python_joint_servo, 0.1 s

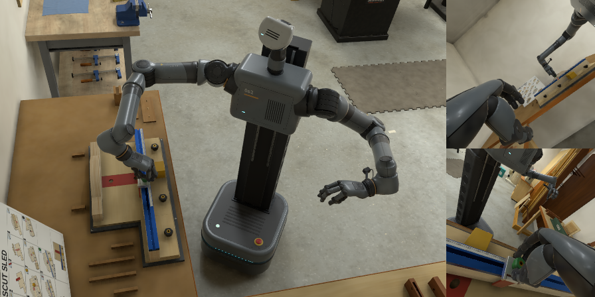R joints 49 80 -46 92 127 -87 -86, 513 -326 143, 0 2 -100, -30 95 2, 22, tips 16 27 124, 25 64 125, 6 67 125, -13 40 66. L joints -36 45 45 127 133 -69 -61, 368 343 205, 38 -55 -74, -43 61 -67, 49, tips 17 -14 123, 27 -79 124, 6 -79 124, -13 -40 67. Torso joints 650. Base. Camera 1444 259 1454, -66 -20 -72, -37 92 8
right.servo_j([0.859, 1.394, -0.807, 1.602, 2.211, -1.515, -1.509])
right.gripper.move(0.022)
right.move_thumb(0.016, 0.027, 0.124)
right.move_index(0.025, 0.064, 0.125)
right.move_middle(0.006, 0.067, 0.125)
right.move_ring(-0.013, 0.040, 0.066)
left.servo_j([-0.635, 0.787, 0.791, 2.222, 2.314, -1.203, -1.071])
left.gripper.move(0.049)
left.move_thumb(0.017, -0.014, 0.123)
left.move_index(0.027, -0.079, 0.124)
left.move_middle(0.006, -0.079, 0.124)
left.move_ring(-0.013, -0.040, 0.067)
torso.move(0.650)
base.move(0.000, 0.000, 0.000)

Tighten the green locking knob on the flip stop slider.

right.servo_j([0.772, 1.560, -0.804, 1.769, 2.249, -1.179, -1.214])
right.gripper.move(0.004)
right.move_thumb(0.020, 0.053, 0.114)
right.move_index(0.024, 0.050, 0.120)
right.move_middle(0.006, 0.050, 0.119)
right.move_ring(-0.013, 0.040, 0.063)
left.servo_j([-0.635, 0.786, 0.789, 2.220, 2.313, -1.204, -1.075])
left.move_index(0.026, -0.079, 0.125)
torso.move(0.652)
